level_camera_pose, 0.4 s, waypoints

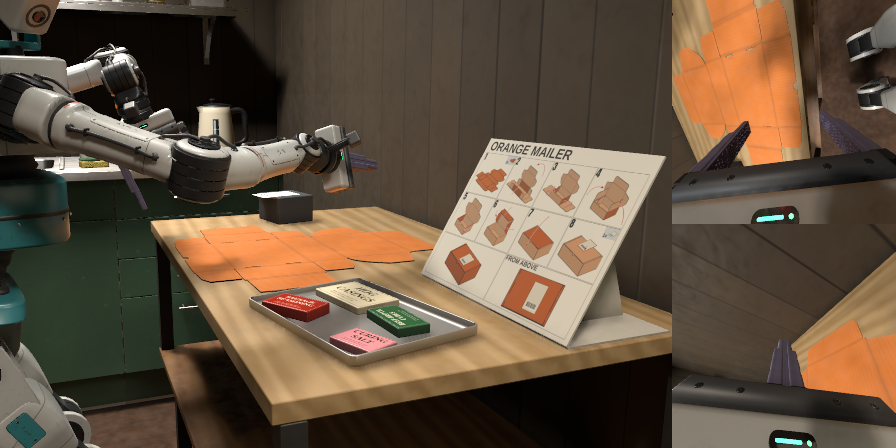R 75 153 1477, 55 18 82, 16 94 -31, 0. L -354 205 1446, 35 93 13, -87 37 -33, 128. Base. Camera 1169, 0 19 98, 100 0 0
R519538619555518582516594469000 L411551612535593513413537467128 B500500500

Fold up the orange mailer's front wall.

R505548619541544580513584447000 L412554610535593513413537467099
